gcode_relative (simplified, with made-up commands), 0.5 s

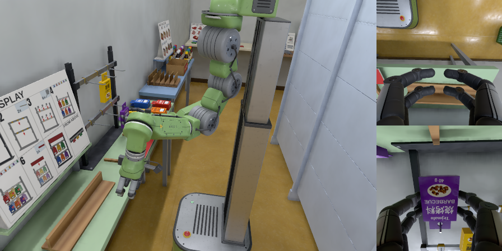R 526 -39 123, 100 0 0, 0 100 0, 65, tips 18 -40 146, 18 41 146, -18 41 146, -18 -40 146. L 322 482 112, 17 0 -99, 0 100 0, 15, tips 18 15 130, 18 -15 131, -18 -15 131, -18 16 131. Base. Camera 75 1075 698, 9 -88 -47, -99 -14 6

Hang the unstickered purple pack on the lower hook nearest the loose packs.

T1 G91 G1 X32.6 Y1.1 Z-1.2 A0.0 B0.0 C0.0 S49.8
T2 G91 G1 X0.0 Y0.0 Z0.0 A0.0 B0.0 C0.0 S14.2
